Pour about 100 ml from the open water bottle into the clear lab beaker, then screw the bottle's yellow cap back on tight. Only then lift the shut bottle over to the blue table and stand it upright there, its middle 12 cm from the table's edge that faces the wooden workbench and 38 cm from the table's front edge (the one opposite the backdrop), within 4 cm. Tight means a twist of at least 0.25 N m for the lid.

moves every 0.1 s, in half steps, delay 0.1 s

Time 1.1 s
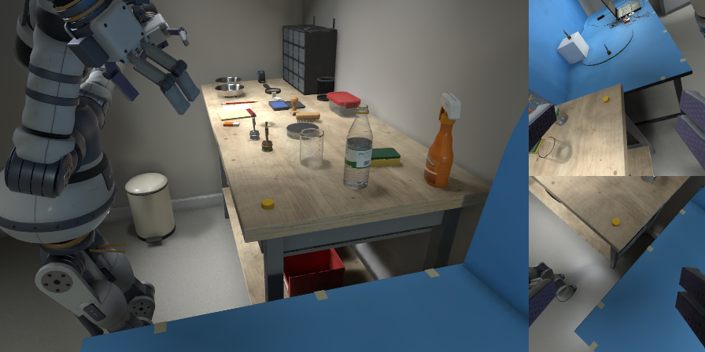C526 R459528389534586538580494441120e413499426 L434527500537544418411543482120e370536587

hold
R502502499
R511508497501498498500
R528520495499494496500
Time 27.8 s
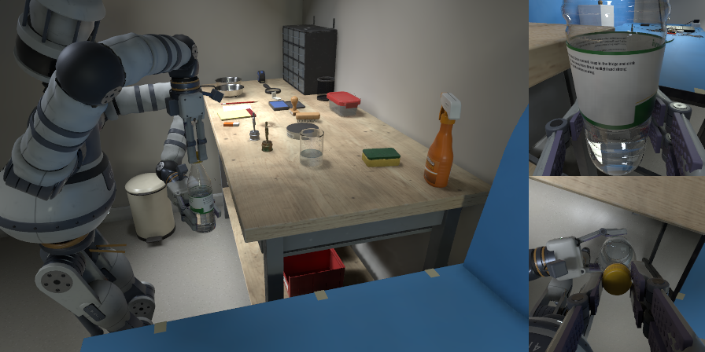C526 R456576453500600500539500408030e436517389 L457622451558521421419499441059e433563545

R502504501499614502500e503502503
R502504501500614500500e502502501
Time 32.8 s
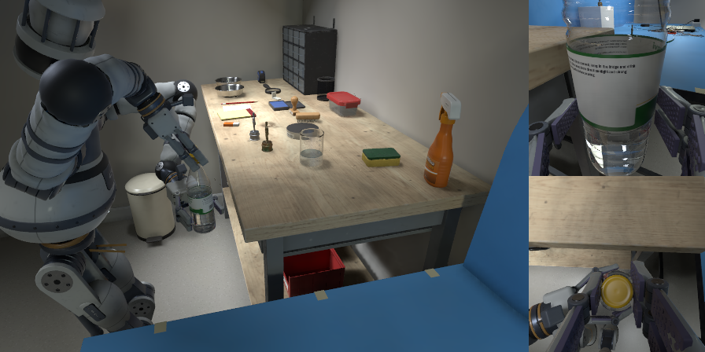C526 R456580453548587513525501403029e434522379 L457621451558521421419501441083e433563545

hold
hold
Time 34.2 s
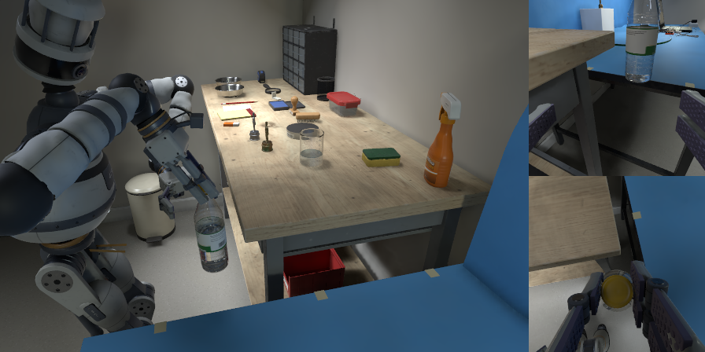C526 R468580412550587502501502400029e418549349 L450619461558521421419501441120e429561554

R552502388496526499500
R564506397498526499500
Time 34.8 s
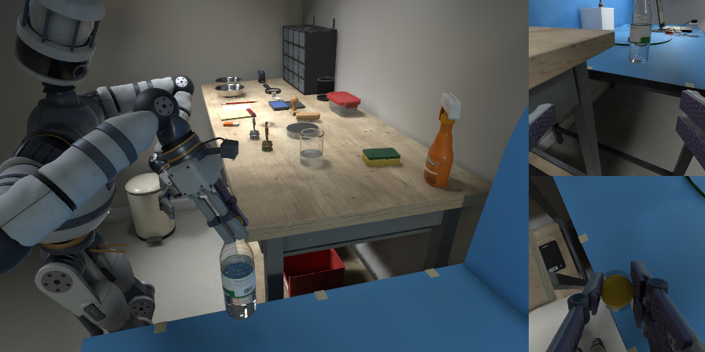C526 R487582381548587490476502403029e413558345 L450619461558521421419500441120e429561554

R578518440497518495500
R557528457499514496500
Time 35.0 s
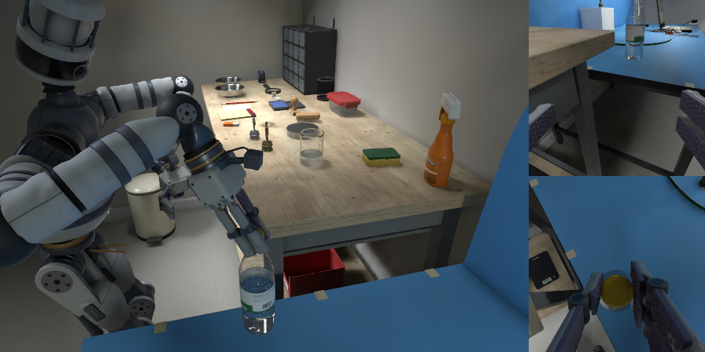C526 R496584374546588486468501405029e416556347 L450619461558521421419500441120e429561554

R528538479
R509538496
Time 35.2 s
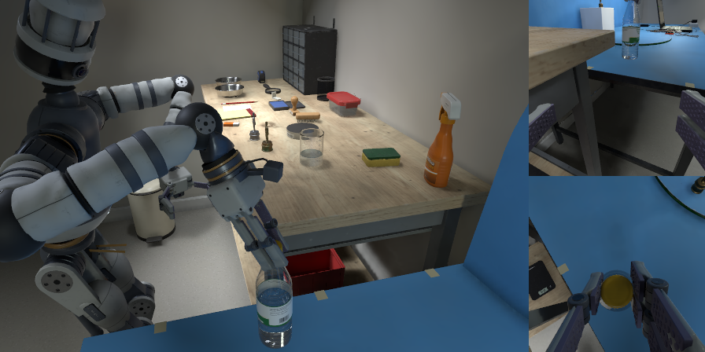C526 R502587369546587483464501407029e419555348 L450619461558521421419500441120e429561554

R499530502
R499516502
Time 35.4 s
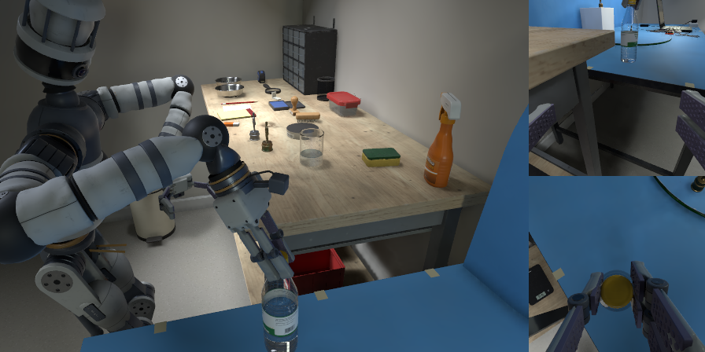C526 R503591368547587482462501407029e418556348 L450619461558521421419500441120e429561554

R500506500500500500500
hold
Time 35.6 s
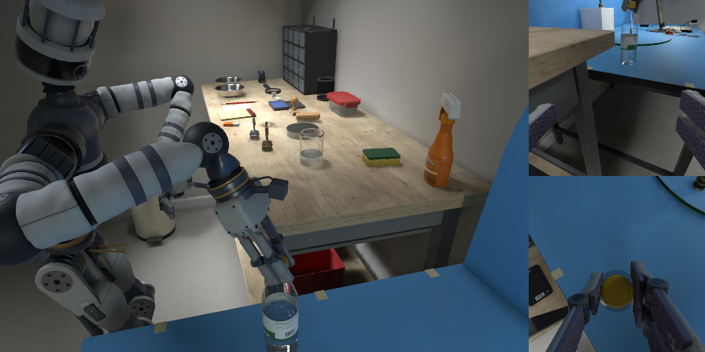C526 R503592368547587482463501407029e418557347 L450619461558521421419500441120e429561554

L500500500
hold
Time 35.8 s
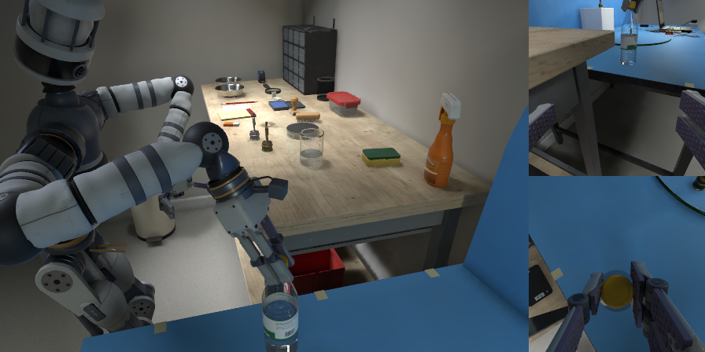C526 R503592368547587482463501407029e418557347 L450619461558521421419500441120e429561554

R500506500500500500540
R500506500500500500540
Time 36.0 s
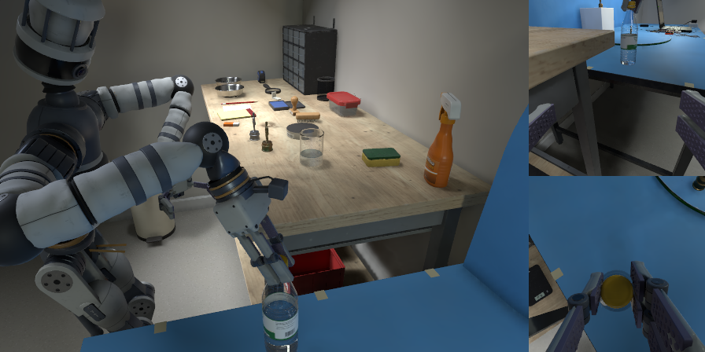C526 R503592368547587482463501407029e418557347 L450619461558521421419500441120e429561554

R500506500500500500540
R500506500500500500540
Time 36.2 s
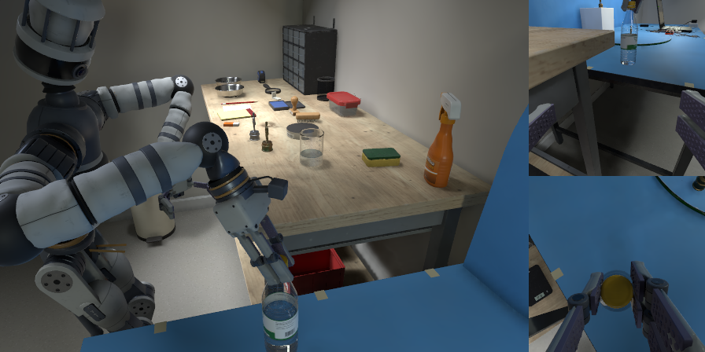C526 R503592369547586482463501407029e418557347 L450619461558521421419500441120e429561554

R502502501500500500540
R500498500500500500521
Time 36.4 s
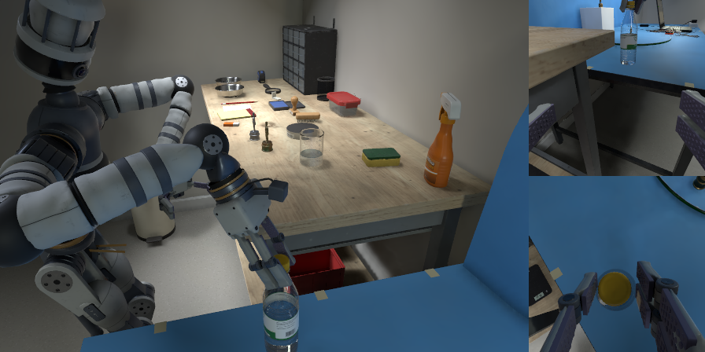C526 R503593368547587482463501407054e418557347 L450619461558521421419500441120e429561554

R500498500
hold
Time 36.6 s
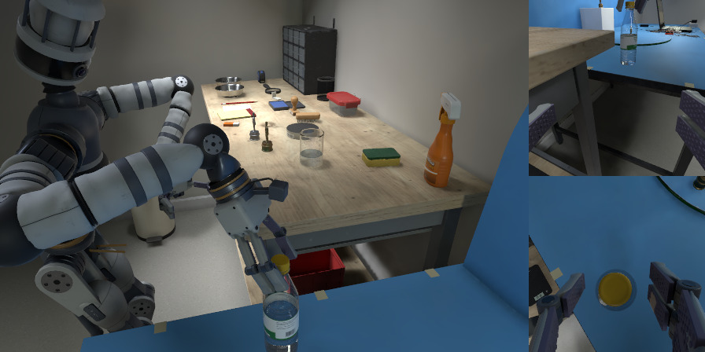C526 R503593369547587482463501407074e418557347 L450619461558521421419500441120e429561554

R500496500
R491482504
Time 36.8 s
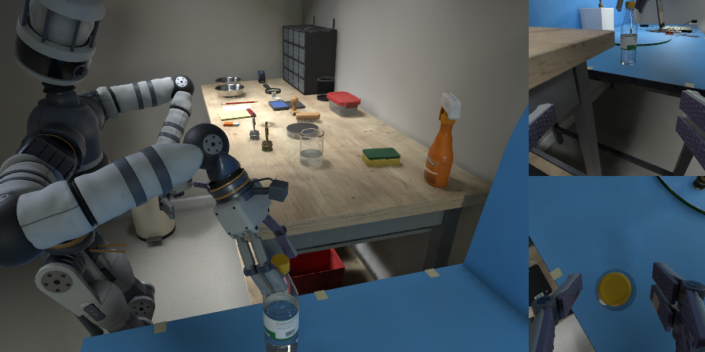C526 R503593368547587482462501407075e418557347 L450619461558521421419500441120e429561554

R481462508
R472440511
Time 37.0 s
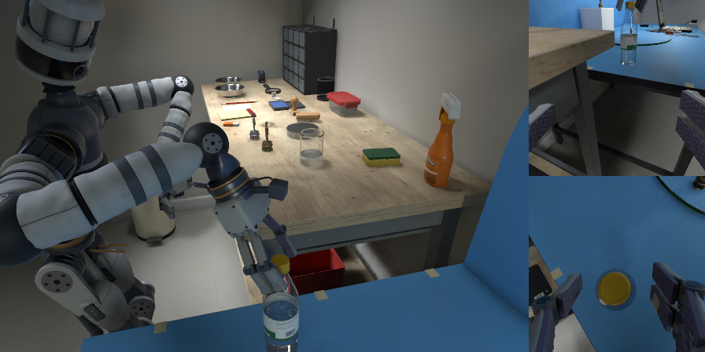C526 R503592369547587482463501407075e418557347 L450619461558521421419500441120e429561554

R465426516
R462420517
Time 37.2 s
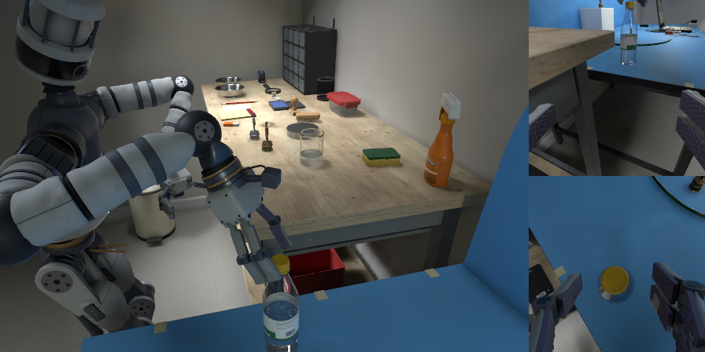C526 R500587370547586482463501407075e417556347 L450619461558521421419500441120e429561554

R463422515
R470438513
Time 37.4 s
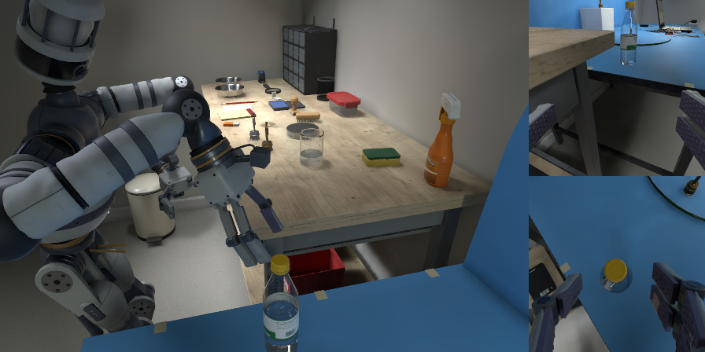C526 R497579371547586482463501407075e417554347 L450619461558521421419500441120e429561554

R479456509
R488478505
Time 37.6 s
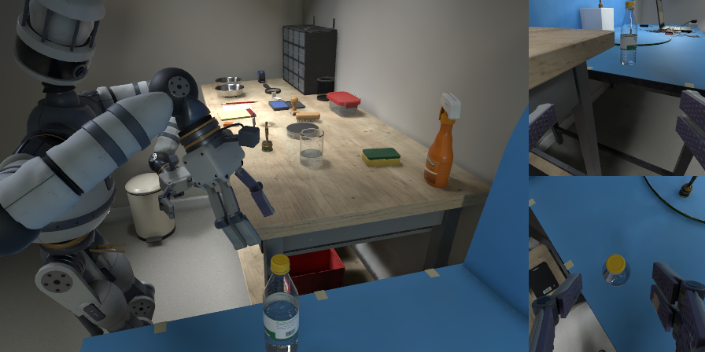C526 R494573372547586482463501407075e417552347 L450619461558521421419500441120e429561554

hold
hold
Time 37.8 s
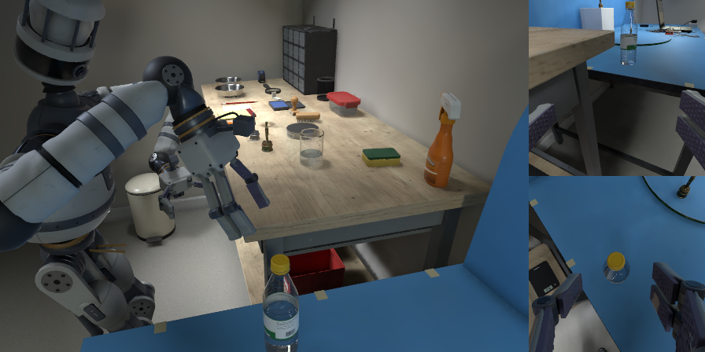C526 R492569373547586482463501407075e417551348 L450619461558521421419500441120e429561554

R500500500
hold
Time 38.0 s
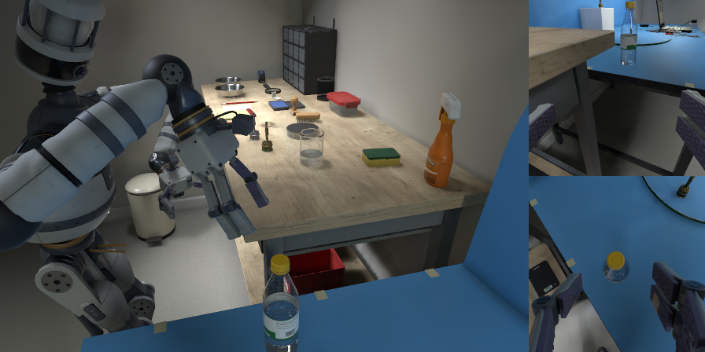C526 R492569373547586482463501407075e417551348 L450619461558521421419500441120e429561554

hold
hold
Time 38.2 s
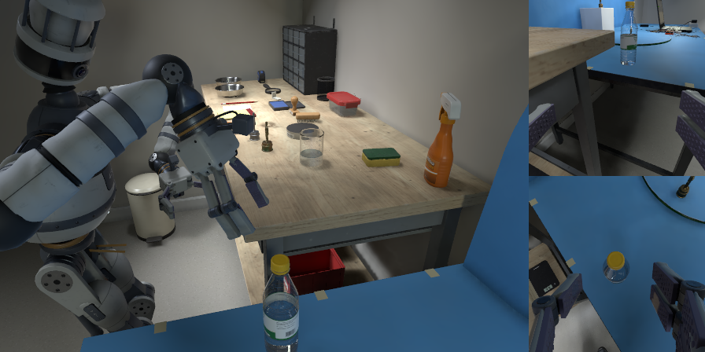C526 R492569373547587482463501407075e417551348 L450619461558521421419500441120e429561554

hold
hold
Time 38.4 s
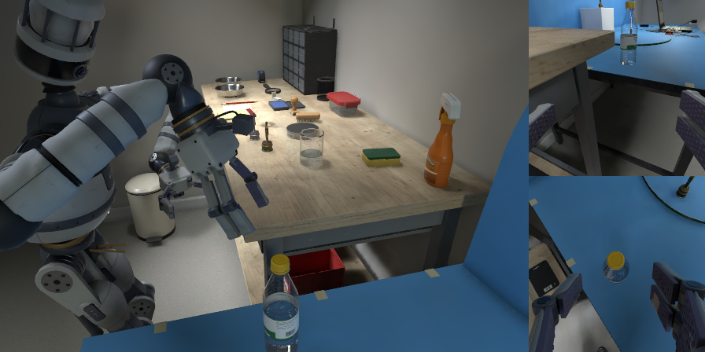C526 R492569373547587482463501407075e417551348 L450619461558521421419500441120e429561554

hold
hold
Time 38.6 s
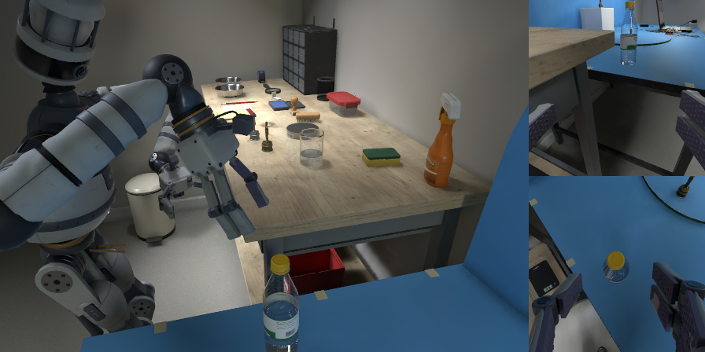C526 R492569373547587482463501407075e417551348 L450619461558521421419500441120e429561554

hold
hold
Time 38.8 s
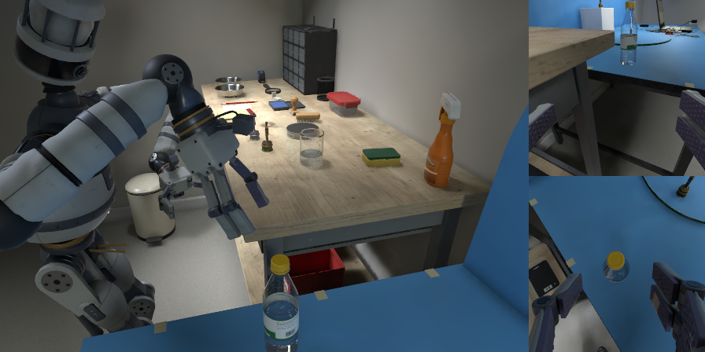C526 R492569373547587482463501407075e417551348 L450619461558521421419500441120e429561554

hold
hold
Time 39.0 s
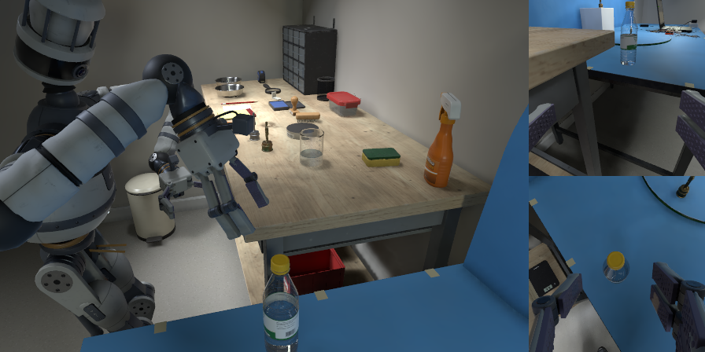C526 R492569373547587482463501407075e417551348 L450619461558521421419500441120e429561554

hold
hold
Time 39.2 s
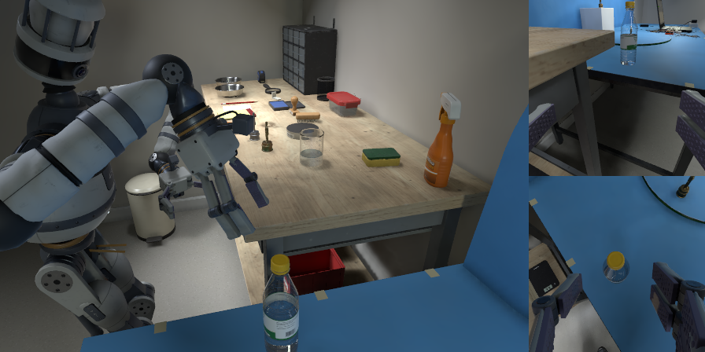C526 R492569373547587482463501407075e417551348 L450619461558521421419500441120e429561554

done
